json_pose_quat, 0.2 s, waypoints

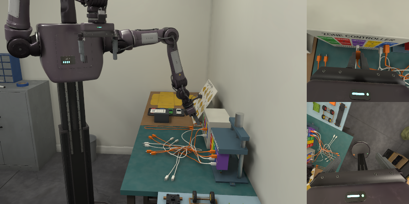R 442 36 591, 0 0 -100, 0 -100 0, 110. L 182 712 122, 25 43 -87, 86 -51 0, 13. Base. Camera 1366 -211 706, -85 44 -29, 45 89 0
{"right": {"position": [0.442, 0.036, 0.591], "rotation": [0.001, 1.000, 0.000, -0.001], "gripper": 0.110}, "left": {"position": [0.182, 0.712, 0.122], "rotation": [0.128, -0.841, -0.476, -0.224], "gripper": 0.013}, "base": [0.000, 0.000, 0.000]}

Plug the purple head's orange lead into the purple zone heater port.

{"left": {"position": [0.183, 0.717, 0.124], "rotation": [0.129, -0.840, -0.476, -0.228], "gripper": 0.000}}
